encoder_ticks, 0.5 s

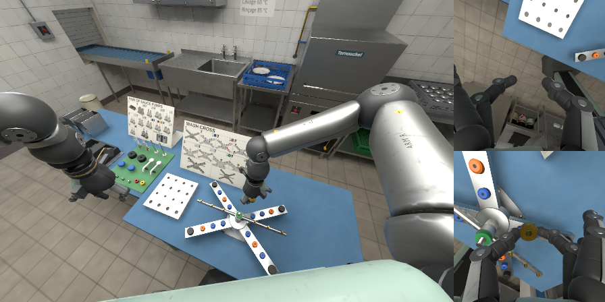R joints 99 29 -122 120 -66 -8 -122, 418 -153 156, 3 -6 -100, 48 -87 7, 23, tips 0 -22 145, 23 84 143, 0 19 146, -23 85 142. L joints 136 60 -128 135 -81 14 -122, 391 320 334, 2 9 -100, -18 -98 -9, 38, tips 0 29 145, 23 -102 129, 0 -27 146, -23 -102 130. Torso joints 913. Base. Head -7 47. Camera 135 -8 779, 68 -8 -73, -12 -99 0
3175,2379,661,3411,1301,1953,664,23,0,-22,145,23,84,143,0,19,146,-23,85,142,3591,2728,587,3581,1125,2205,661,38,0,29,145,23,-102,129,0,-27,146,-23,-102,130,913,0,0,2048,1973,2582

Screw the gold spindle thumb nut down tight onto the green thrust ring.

3224,2280,705,3517,1287,1966,451,9,0,-13,142,23,81,144,0,5,141,-23,79,144,3590,2727,587,3581,1125,2205,662,38,0,29,145,23,-102,129,0,-27,146,-23,-103,129,913,0,0,2048,1973,2582
